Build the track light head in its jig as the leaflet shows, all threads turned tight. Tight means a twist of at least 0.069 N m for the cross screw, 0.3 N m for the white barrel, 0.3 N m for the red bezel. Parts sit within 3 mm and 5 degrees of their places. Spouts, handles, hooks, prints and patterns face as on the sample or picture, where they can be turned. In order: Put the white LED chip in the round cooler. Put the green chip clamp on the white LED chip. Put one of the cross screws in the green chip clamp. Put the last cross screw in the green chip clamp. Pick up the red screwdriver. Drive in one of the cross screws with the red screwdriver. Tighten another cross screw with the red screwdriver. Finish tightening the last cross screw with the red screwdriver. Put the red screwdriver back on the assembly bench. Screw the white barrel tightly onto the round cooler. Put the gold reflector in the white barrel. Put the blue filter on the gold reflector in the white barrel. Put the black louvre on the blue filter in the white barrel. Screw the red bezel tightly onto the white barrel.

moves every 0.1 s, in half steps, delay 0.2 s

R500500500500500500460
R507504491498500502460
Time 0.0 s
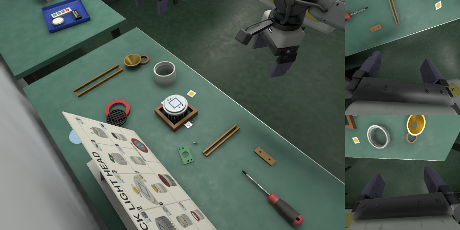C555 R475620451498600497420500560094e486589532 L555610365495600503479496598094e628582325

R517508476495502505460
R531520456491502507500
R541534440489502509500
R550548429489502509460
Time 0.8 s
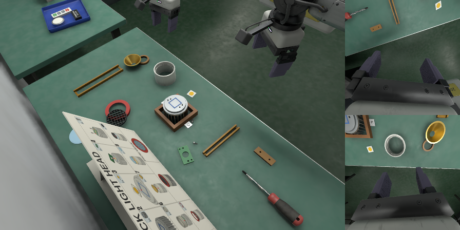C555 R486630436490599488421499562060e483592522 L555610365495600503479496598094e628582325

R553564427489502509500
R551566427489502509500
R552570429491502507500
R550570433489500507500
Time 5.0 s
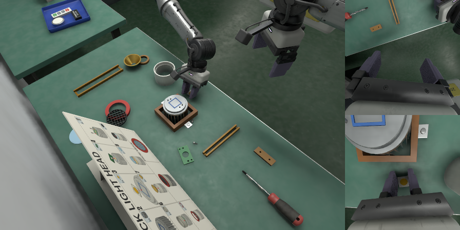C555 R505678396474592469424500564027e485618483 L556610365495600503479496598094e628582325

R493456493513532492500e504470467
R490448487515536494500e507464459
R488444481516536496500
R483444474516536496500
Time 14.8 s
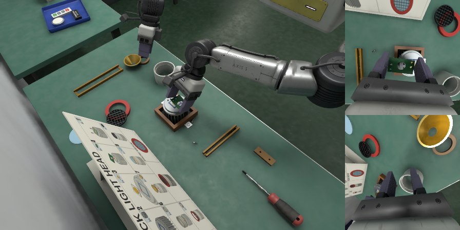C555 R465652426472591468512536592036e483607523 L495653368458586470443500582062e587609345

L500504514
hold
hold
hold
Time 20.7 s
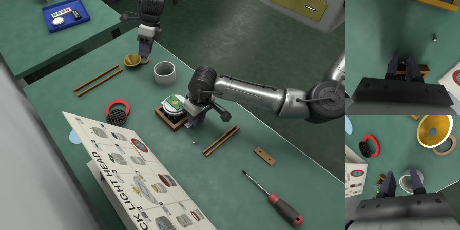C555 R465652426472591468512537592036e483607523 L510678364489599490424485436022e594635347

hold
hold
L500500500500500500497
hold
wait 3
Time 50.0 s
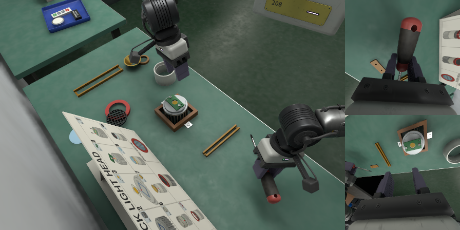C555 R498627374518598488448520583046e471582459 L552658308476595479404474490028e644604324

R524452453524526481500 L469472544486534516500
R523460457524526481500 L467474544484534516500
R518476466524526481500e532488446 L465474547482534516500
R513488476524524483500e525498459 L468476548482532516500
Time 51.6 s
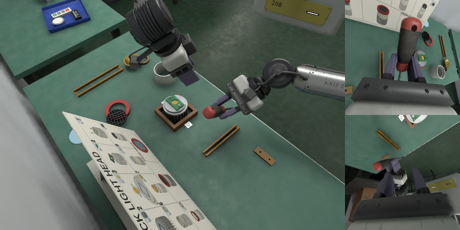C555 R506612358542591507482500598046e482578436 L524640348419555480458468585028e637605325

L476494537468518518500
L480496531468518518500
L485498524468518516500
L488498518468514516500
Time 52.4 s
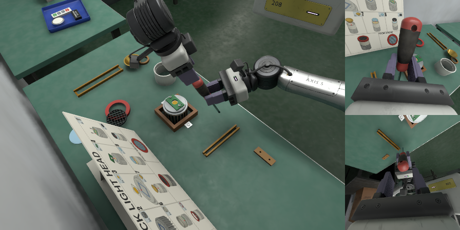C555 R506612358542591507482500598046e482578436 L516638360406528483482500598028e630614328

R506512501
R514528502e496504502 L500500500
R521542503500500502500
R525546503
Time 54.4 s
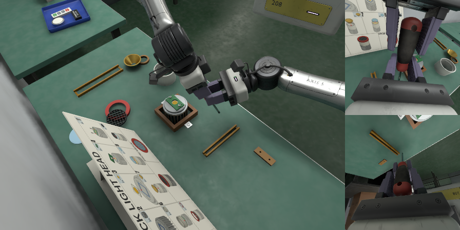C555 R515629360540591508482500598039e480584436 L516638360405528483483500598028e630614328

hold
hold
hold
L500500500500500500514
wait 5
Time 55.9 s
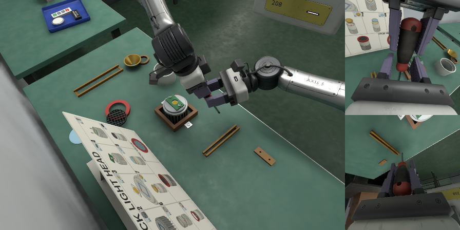C555 R515630360540591508482500598032e480584436 L517638360405528483483500598042e631614328

R472488516486474518500 L566490528500494500500
R461482523486470520500 L541508553500484500500
R450472532489470522500e488472536 L499528571500474500540
R438464538489472522500e485470544 L461542573500468500540
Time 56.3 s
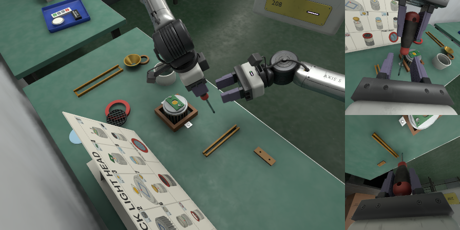C555 R512629361535594507475502597032e479583438 L527636362406528483482500598042e639614326

R438464538489472522500e486472546 L436552566500464500540
R444470533491470523500 L425556560500464500540
R455480528493468523500 L424556550500464500540
R466490520495470523500 L424552540498464502540
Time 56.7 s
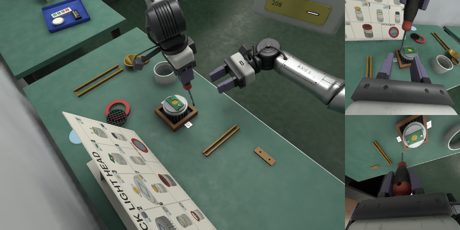C555 R500622368517599503453506588032e477577447 L523643377412528463461500592042e619625334

R477496513494452517500 L431546525498464502536
R489498507495418509500e495502509 L445534513498466502500
R496500502498394502500e496508502 L468520502498472502500
R502500498500384500500 L488508498
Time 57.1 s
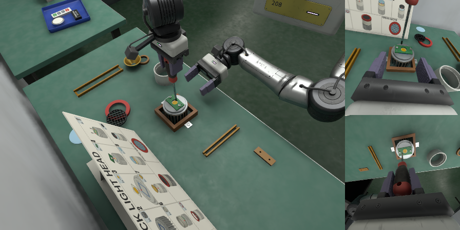C555 R493620373501600500431501572032e475575452 L507654385424527441439500579076e598636352

R502500498500408500500 L498504498
R502498498500452500500
R500500500500486500500
hold
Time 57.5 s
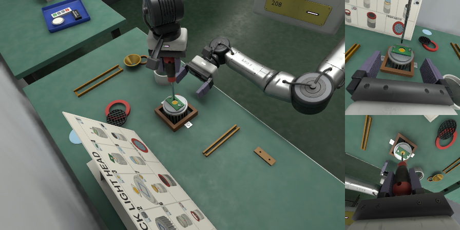C555 R492620373500600500400500508032e474578452 L503657385431525432430500571094e592639359

R500498500
R505500495 L495504493
R513502490e505494491 L484512482
R518506486e508492485 L470524469
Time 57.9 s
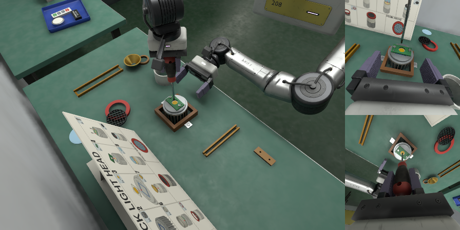C555 R492620373500600500400500501032e474578452 L503657386431526432430500571094e592639359

R518504486 L461530463
R513504490 L461530463
R507502495 L468520470
L477512479
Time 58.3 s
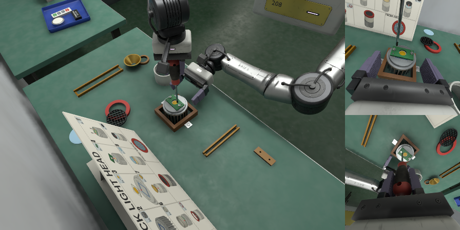C555 R495621371500600500400500501032e475577450 L498661380431526432430500571094e592639359

L482506482
L486502488
L493500493
hold
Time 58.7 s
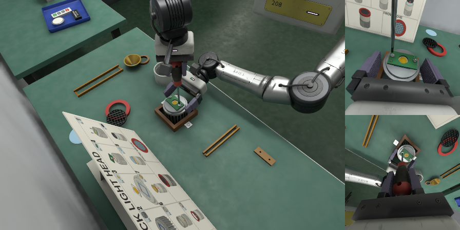C555 R496621370500600500400500501032e476577449 L493664375431526432430500571094e591640360

L500500500
L500500500500500500460
L500500500500500500460
L500500500500500500460
hold
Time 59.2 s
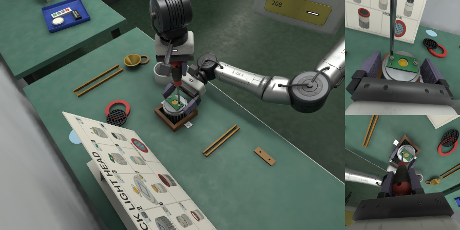C555 R496621370500600500400500501032e475578449 L492664374431526432430500571094e591639361

hold
L500500500500500500460
L500500500500500500490
L500500500500500500490
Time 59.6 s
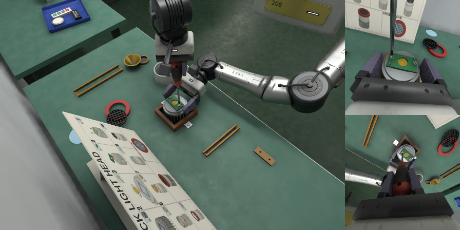C555 R496621370500600500400500501032e475577449 L492664374431526432430500571087e591639361

L500500500500500500490
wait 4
R500504502
R500510502
R500516502
R500516500500506502500
R500510500500544502500
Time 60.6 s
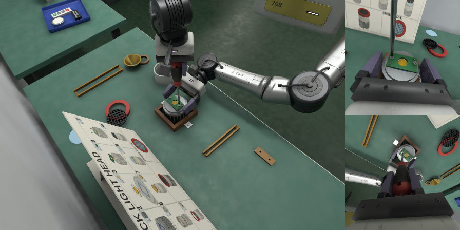C555 R496622370500600500400500501032e475578449 L492664374431526432430500571087e591639361

R500506500500586500500e502492500
R500506500500610500500
R500506500500616500500e504486500
R500506500500616500500
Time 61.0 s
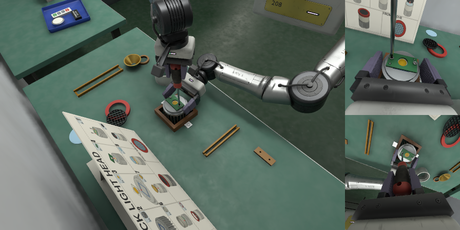C555 R496624370500600500405500530032e475578449 L492664374431526432430500571087e591639361

R500506500500616500500e504486500
R500506500500616502500
R500506500500614502500e506484499
R500506500500616500500
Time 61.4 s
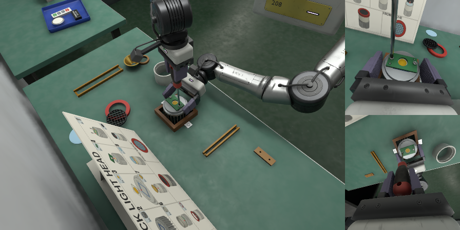C555 R496624370500600500456500590032e476575449 L492664374431526432430500571087e591639361

R500506500500616500500e506484499
R500506500500616502500
R502506500500616502500e508482497
R500506500500614500500
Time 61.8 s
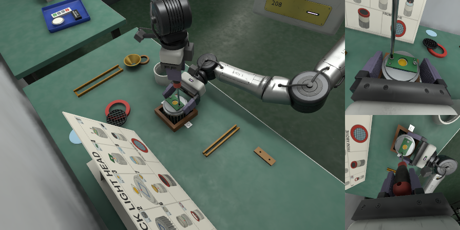C555 R496624370500600501535499594032e477572449 L492664374431526432430500571087e591639361

R500506500500614500500e508482499
R500506500500616500500
R500506500500616502500e508480499
R500506500500616500500
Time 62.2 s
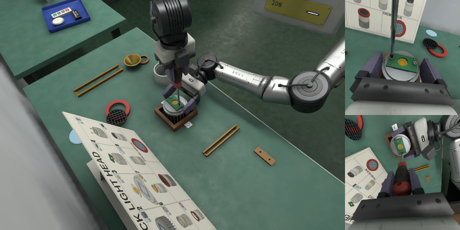C555 R496624370501600501592499540032e479568449 L492664374431526432430500571087e591639361

R500506500500616500500e510478499
R500506500500616500500
R502506500500616502500e514476498
R500506500500616502500
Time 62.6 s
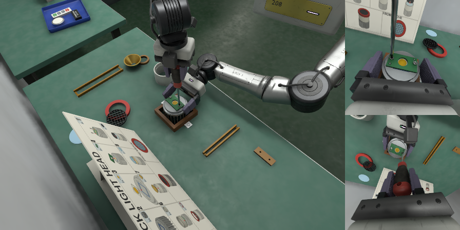C555 R496624370501600500592499460032e480564449 L492664374431526432430500571087e591639361

R500506500500614500500
R500506500500616500500e504492500
R500506502500616502500
R500506502500614502500e500500500
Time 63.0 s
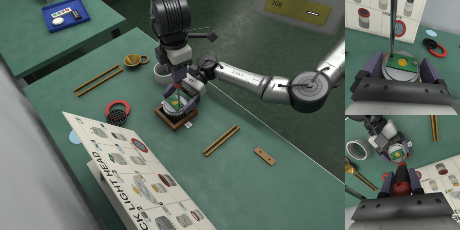C555 R496624370501600500535500406032e483560449 L492664374431526432430500571087e591639361

R500506500500616500500
R500506500500616500500
R500506500500608502500
R500506500500570502500
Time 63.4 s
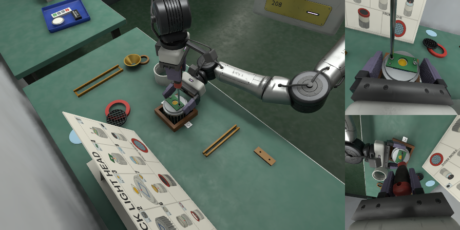C555 R496624370501600500456500410032e483559449 L492664374431526432430500571087e591639361

hold
hold
hold
R500498502498486500500
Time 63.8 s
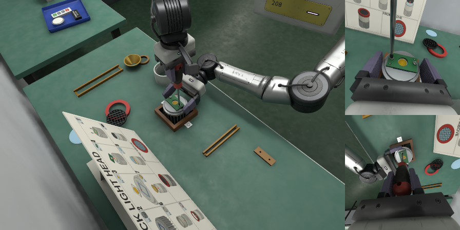C555 R496624370500600500418500443032e485557448 L492664374431526432430500571087e591639361

R500490500498466500500
R500488500500430500500e494508503
R500492498500402502500e490516501
R500498500500386500500e486522502
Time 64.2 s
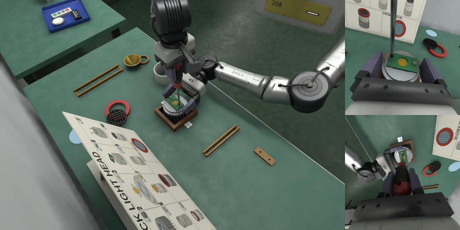C555 R497623370500600499424500435032e484557449 L492664374431526432430500571087e591639361

R500500500500384500500
R500500500500384500500
R500500500500384500500e488524501
R500500500500384500500
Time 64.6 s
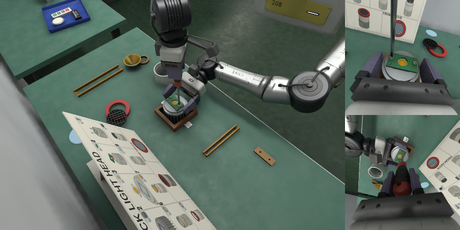C555 R497622370500600499489499401032e482561449 L492664374431526432430500571087e591639361

R500500500500384500500e492520499
R500498500500384500500
R500498500500382500500e492518501
R500500500500382500500
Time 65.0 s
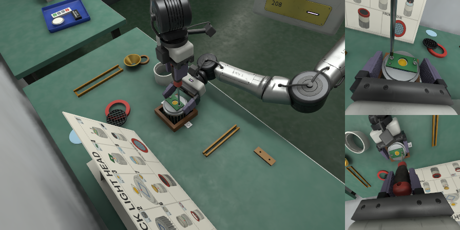C555 R497622370501600500557499418032e479566450 L492664374431526432430500571087e591639361

R500500500500382500500e495516495
R500500500500382500500
R500498500500382500500
R500500500500382500500e496514499
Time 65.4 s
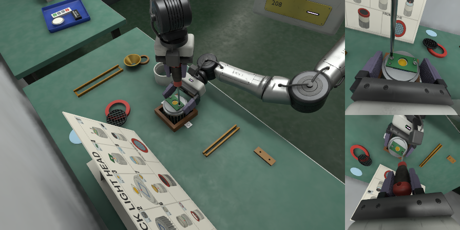C555 R497622370501600500600499498032e478570449 L492664374431526432430500571087e591639361

R500500500500384502500
R500500500500384500500
R500500500500384500500e496514499
R500500500500382500500
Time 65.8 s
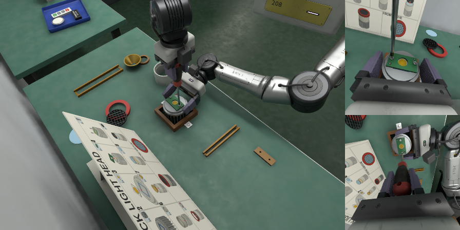C555 R497622370500600501569500573032e477574449 L492664374431526432430500571087e591639361

R500498500500382500500e498510498
R498500500500382500500
R498500500500388500500e496514500
R500504500500414500500
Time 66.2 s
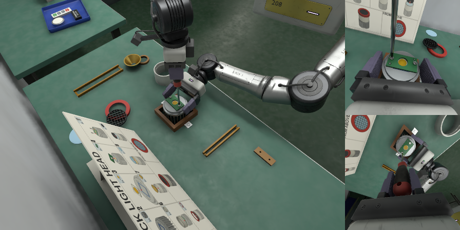C555 R497622370499600501493499600032e476577449 L492664374431526432430500571087e591639361

R500506500500444500500
R500510500500472500500
R500510500500498500500
R500508500500544500500e502492500
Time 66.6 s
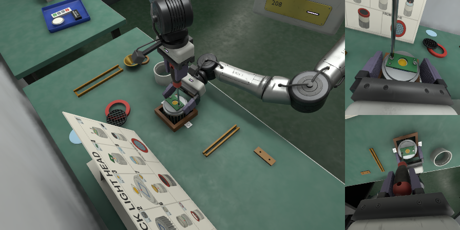C555 R496623370499600500436499577032e475580449 L492664374431526432430500571087e591639361

R500508500500586500500e504488498
R500508500500610502500e504488500
R500508500500616502500e504490498
R500508500500616500500e502490502
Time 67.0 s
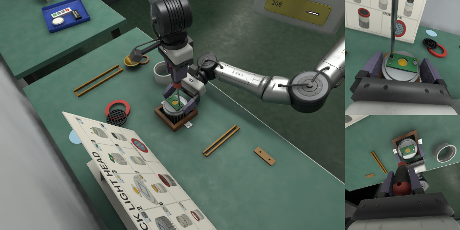C555 R496624370500600500457500590032e475579449 L492664374431526432430500571087e591639361

R500508500500616500500e502488502
R500508500500616502500e504488500
R500508500500616502500e504488500
R500508500500616500500e504488501
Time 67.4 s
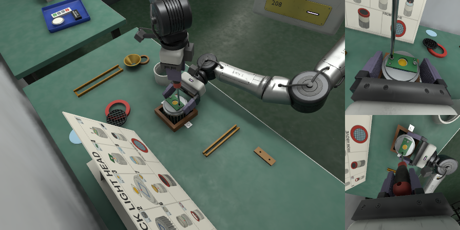C555 R496624370500600501536499593032e476576449 L492664374431526432430500571087e591639361

R500508500500616500500e504486501
R500508500500616502500e504486501
R500508500500616502500e504486501
R500508500500616502500e504486501
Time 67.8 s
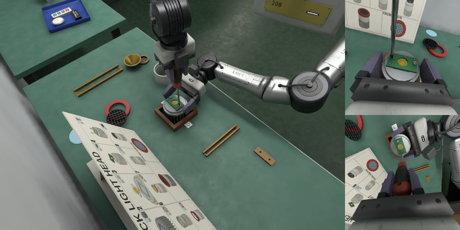C555 R496624370501600501588499548032e477573449 L492664374431526432430500571087e591639360

R500508500500616500500e506484501
R500508500500618502500e506482501
R500508500500616502500e506484501
R500508500500616502500e506482501
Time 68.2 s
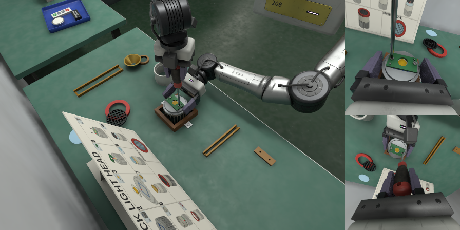C555 R496624370501600501592499460032e478570449 L492664374431526432430500571087e591639361

R500508500498616500500e508482501
R500508500498618500500e510478501
R500508500500616502500
R500508500500616502500
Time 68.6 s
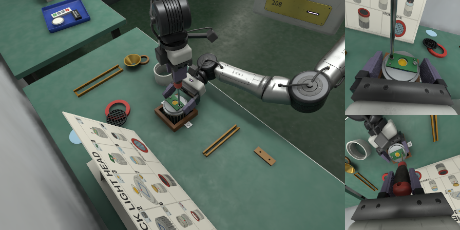C555 R496624370501600500535500406032e480566449 L492664374431526432430500571087e591639361

R500508500500616502500e512478499
R500508502498616500500e514474498
R500508502498608502500e514476496
R500506500500572502500e510486497
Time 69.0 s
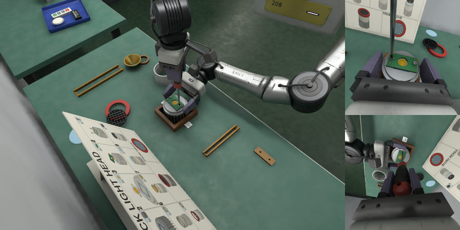C555 R496624370501600500456500410032e482561449 L492664374431526432430500571087e591639361

hold
hold
hold
R500498500498486500500
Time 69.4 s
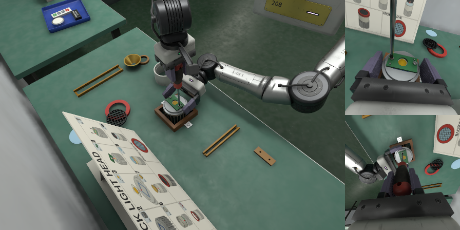C555 R497624370500600500418500443032e484558448 L492664374431526432430500571087e591639361

R500490500498466500500
R500488500500432500500e493508505
R498492500500404500500e488516503
R500500500500386500500e486522502
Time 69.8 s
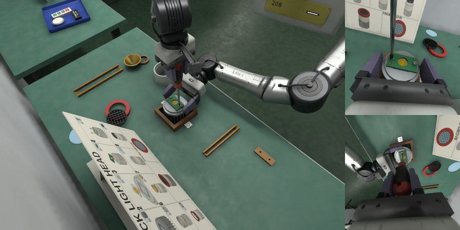C555 R497623370500600499424500435032e483559449 L492664374431526432430500571087e591639361

R500500500500384500500
R500500500500382500500
R500500500500382500500e490524501
R500500500500384500500
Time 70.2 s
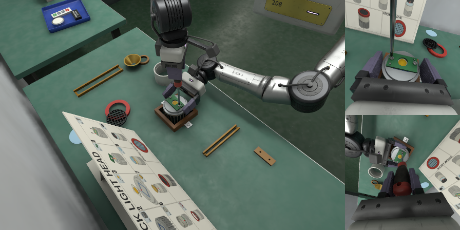C555 R497622370500600500488500401032e481563449 L492664374431526432430500571087e591639361

R500498500500384500500e494516499
R498500500500384500500
R500500498500384500500
R500500500500384500500e494518497
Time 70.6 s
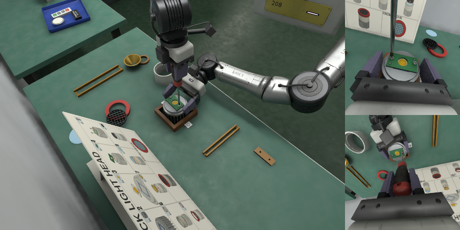C555 R497622370501600500557499418032e479568450 L492664374431526432430500571087e591639361

R500498500500382500500
R500498500500382500500e496514499
R500500500500382500500
R500500500500382500500e496514499
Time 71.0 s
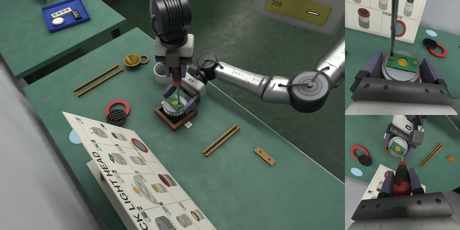C555 R496622370501600500600499497032e477571449 L492664374431526432430500571087e591639361

R500500500500384500500
R500498500500384500500e498512496
R500500500500384500500
R500500500500382500500e496512502
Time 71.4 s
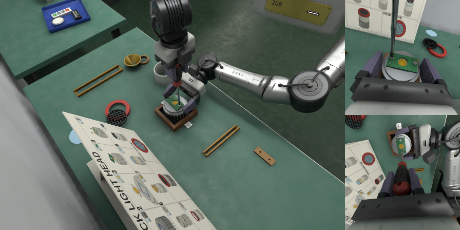C555 R497622370500600501569499572032e476575449 L492664374431526432430500571087e591639361

R500500500500382500500
R500500500500382500500e498510498
R500500500500388500500
R500502500498412500500
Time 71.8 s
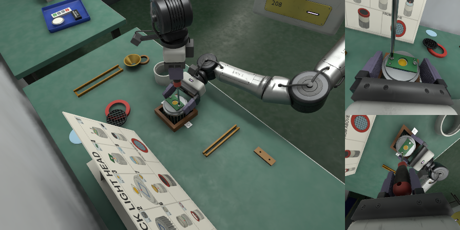C555 R497622370500600501493499600032e476578449 L492664374431526432430500571087e591639361

R500508500500444500500
R500510500500474500500
R500510500500498500500
R500508500500544500500e502492500
